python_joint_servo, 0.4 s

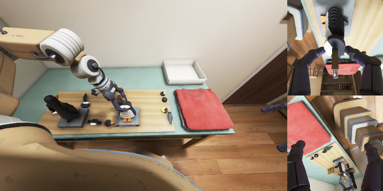R joints 134 54 -116 108 -84 40 -26, 333 -318 1065, -10 26 -96, -97 17 15, 126, tips 0 -74 146, 0 74 147. L joints 104 57 -99 139 -64 0 14, 307 208 950, 13 -36 -92, 93 36 -1, 40, tips 0 28 145, 0 -28 146. Torso joints 496. Base. Head 20 52. Camera 92 26 1359, 58 21 -79, 34 -94 0
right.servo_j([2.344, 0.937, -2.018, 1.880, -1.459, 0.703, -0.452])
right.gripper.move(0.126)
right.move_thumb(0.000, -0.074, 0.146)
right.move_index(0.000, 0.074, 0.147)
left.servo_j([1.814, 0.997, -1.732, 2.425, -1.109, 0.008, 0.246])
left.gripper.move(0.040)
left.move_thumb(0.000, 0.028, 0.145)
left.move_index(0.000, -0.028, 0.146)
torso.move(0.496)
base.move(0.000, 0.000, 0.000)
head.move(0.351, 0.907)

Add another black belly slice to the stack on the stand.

left.servo_j([1.722, 0.995, -1.762, 2.403, -1.070, -0.091, 0.182])
left.gripper.move(0.025)
left.move_thumb(0.000, -0.005, 0.131)
left.move_index(0.000, 0.018, 0.121)
head.move(0.348, 0.907)
